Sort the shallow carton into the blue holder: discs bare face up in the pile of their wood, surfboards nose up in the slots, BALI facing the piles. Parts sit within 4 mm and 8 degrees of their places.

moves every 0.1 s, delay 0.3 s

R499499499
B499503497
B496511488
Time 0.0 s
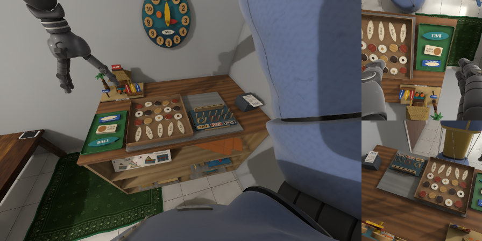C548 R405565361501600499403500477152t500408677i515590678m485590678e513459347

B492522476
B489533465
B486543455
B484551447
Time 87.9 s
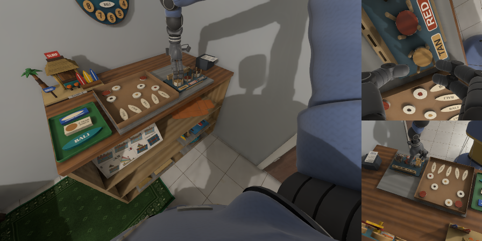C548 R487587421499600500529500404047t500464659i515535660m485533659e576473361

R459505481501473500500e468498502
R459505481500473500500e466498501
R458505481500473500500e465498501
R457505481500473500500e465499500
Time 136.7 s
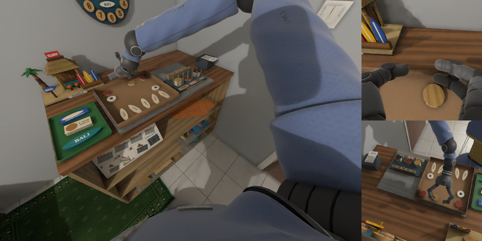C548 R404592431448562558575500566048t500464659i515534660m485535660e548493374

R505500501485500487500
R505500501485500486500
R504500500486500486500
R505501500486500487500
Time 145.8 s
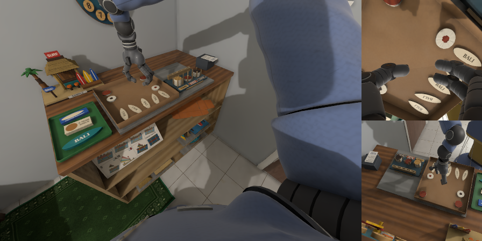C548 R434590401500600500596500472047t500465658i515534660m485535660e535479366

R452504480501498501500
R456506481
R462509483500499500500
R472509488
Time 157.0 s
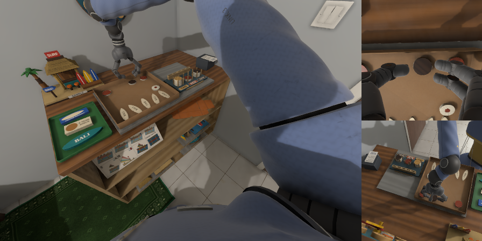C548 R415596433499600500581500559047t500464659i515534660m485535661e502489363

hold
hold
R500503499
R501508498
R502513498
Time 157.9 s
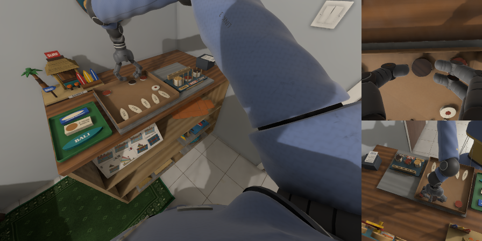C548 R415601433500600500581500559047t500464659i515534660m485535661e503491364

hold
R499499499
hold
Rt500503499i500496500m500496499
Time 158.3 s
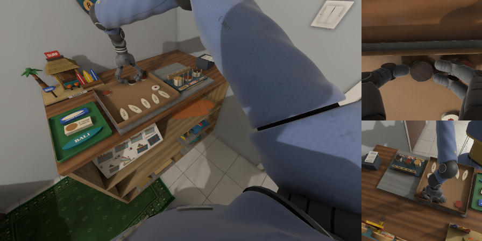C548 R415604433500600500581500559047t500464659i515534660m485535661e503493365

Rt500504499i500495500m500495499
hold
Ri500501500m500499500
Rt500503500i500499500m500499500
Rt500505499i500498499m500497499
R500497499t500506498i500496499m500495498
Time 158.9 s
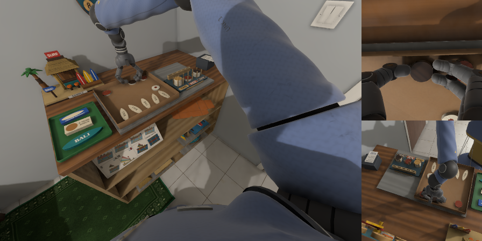C548 R415604433500600500581500559041t500467658i515530660m485531660e503493365

R500492499
R500484499t500506498m500493498
R502471499i500498500
R506461499500502500500
R520462502499506500500
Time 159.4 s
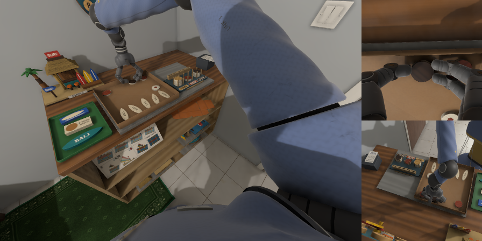C548 R416602433500600500581500559038t500469659i515527659m485533660e503491364

R533471505499509500500
R544484508500512500500
R549494509500514500500
R551499509499514499500
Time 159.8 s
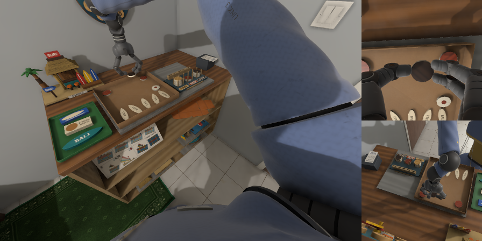C548 R422588434500600500584500554037t500469659i515527659m485533661e511483363

R550499509499514499500
R549498508500514500500
R551498508500515500500
R551498509500514499500
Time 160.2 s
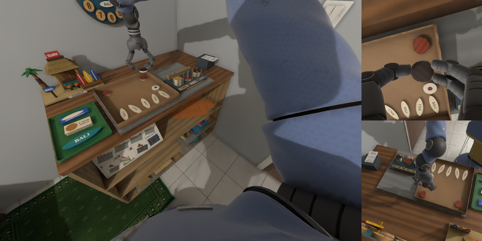C548 R443585438500600500593500536037t500469659i515527659m485533661e530481366

R550499509500514499500
R549498508500514500500
R550498508499514500500
R550498509499514499500
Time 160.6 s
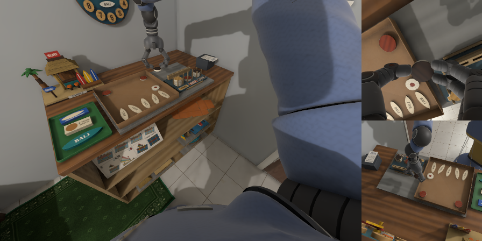C548 R465585442500600500599500515037t500469659i515527659m485533661e549481368

R550499508500515499500
R550499508500514500500e534504498
R550499508500514500500
R549499508500514499500e527499494
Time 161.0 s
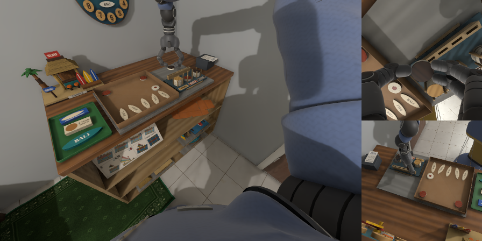C548 R487585446500600500600500493037t500469659i515526659m485533661e566482368

R548499508500513499500e523494492
R543501507500510499500e521498494
R538504505500507499500e520505497
R527506504
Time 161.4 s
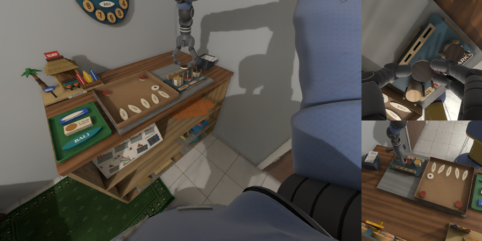C548 R508586450500600500596500472037t500470659i515526659m485533661e580480364

R517504503
R507501501
hold
hold
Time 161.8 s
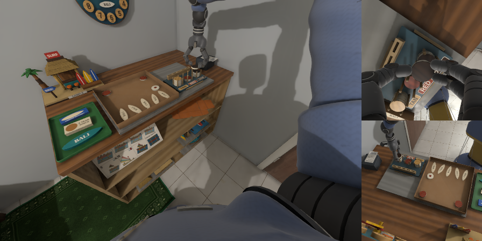C548 R523588452500600500593500464037t500470659i515526659m485533661e587482363

hold
hold
R499500498
R499502498500498500500
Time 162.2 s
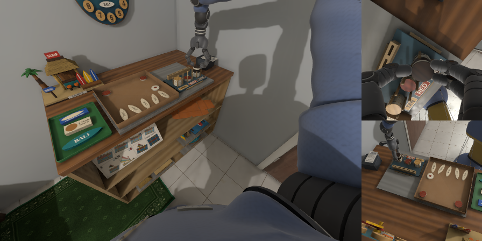C548 R524588452500600500594500465037t500470659i515526659m485533661e587482363

R499506499
R499509499
R499510498
R500508498
hold
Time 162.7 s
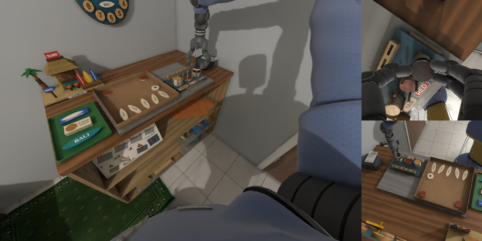C548 R524590452500600500594500466037t500470659i515526659m485533661e587483364

R499500499m500491497
hold
R499499499
Rt500504499m500493498
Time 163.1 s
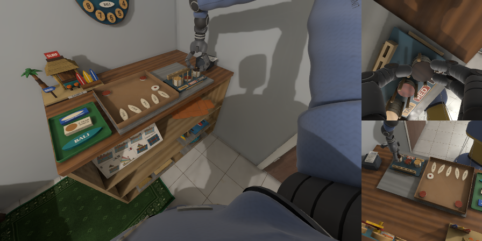C548 R524594452500600500594500466037t500470659i515525659m485533661e588485364

Rt500501499m500498499
Rt500499500i500501500m500501500
Rt500498500i500503500m500502500
Rt500496500i500504500m500504502
Rt500495500i500505500m500505504
hold
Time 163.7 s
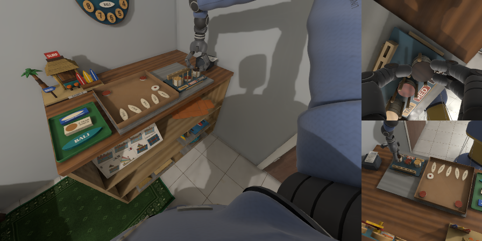C548 R524594452500600500594500466037t500469659i515525658m485533661e588485364

Ri500504501m500501501
Ri500505502m500497497
hold
Rm500498497
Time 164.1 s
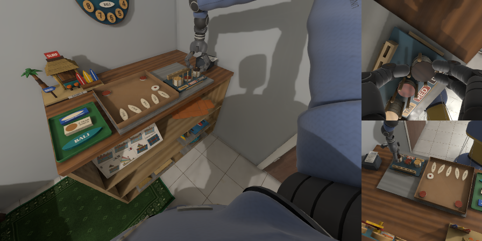C548 R524594452500600500594500466047t500464659i515530658m485538664e588485364

hold
hold
R499491498
R497484497
R487480491501504500500
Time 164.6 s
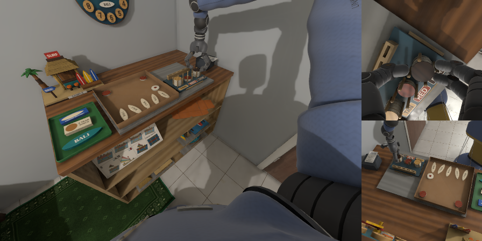C548 R524594452500600500594500466048t500464659i515534660m485535660e588485364

R476482485500509500500
R465490479500513500500
R457499475500516500500e486502505
R454504472500517500500e484504507
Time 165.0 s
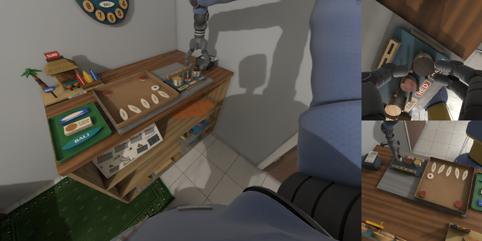C548 R521588450500600500593500462048t500464659i515534660m485535660e587482363

R455504472499517501500e482504507
R455505473499517501500e477497503
R455504473500516500500e475496503
R454503471500516500500e477502506
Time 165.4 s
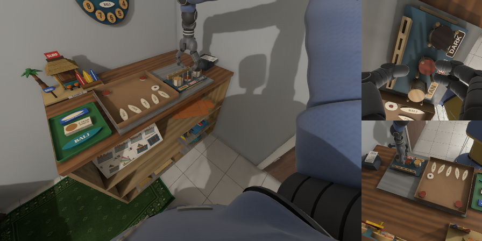C548 R503588440500600501581500441048t500464659i515534660m485535660e581482365

R455505472500517501500e478508508
R456505473500517501500e476507507
R456504473500515501500e471497502
R459507475499512501500e471496501
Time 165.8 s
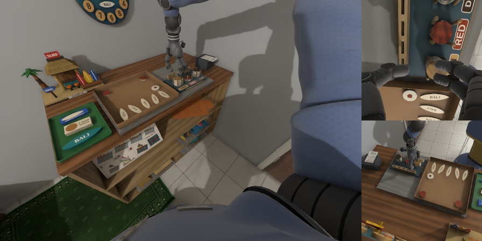C548 R484591428501600500564500423048t500464659i515534660m485535660e570481367

R464509478499508501500
R474509485500504501500
R483507490
R493503495
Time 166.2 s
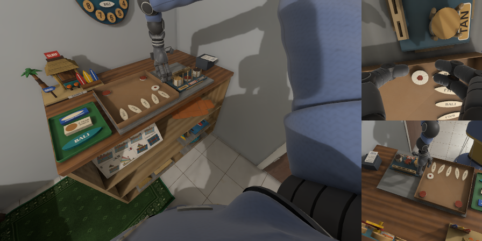C548 R466594418501600500546500411048t500464659i515534660m485535660e559480368

R497499497
hold
hold
R500503499
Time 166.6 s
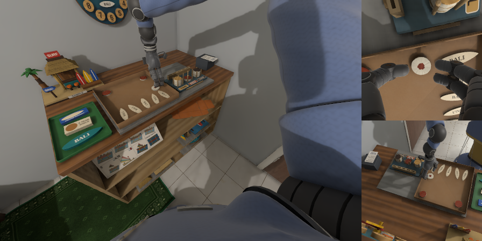C548 R459597414500600500544500410048t500464659i515534660m485535660e556481368

R500508500
R500512500
R500514500
R500512500
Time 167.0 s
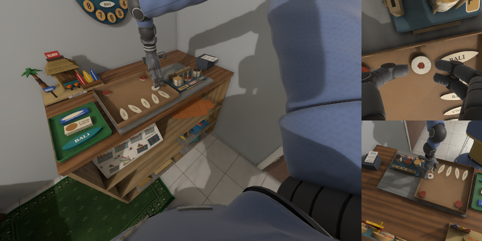C548 R459598414500600500545500410048t500464659i515534660m485535660e556482369

R499509500
R499504499
hold
hold
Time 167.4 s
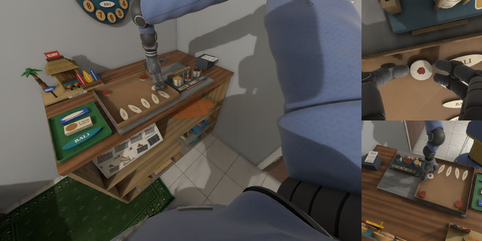C548 R460603415500600500545500410048t500464659i515534660m485535660e556486371

hold
Rt500505500i500495500m500495500
hold
Ri500495500m500495500
Ri500499500m500499500
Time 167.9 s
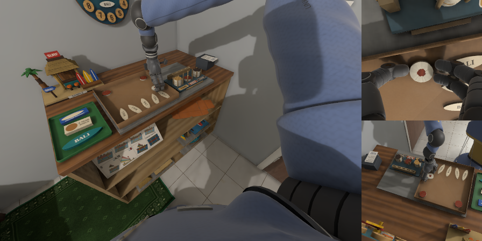C548 R459604415500600500545500410048t500464659i515534660m485535660e556486371

Rt500503499i500499500m500498499
Rt500505498i500498499m500496498
Rt500506498i500497499m500495498
hold
R499495499t500506498i500498499m500493498
R499489499500500499500
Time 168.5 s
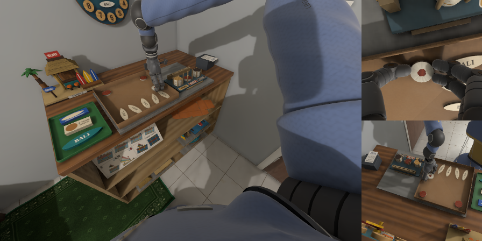C548 R459604415500600500545500410039t500469659i515528659m485532660e556486371

R495482500502495496500
R487479503505488492500
R480481505508482489500e447475484
R477488506510479487500
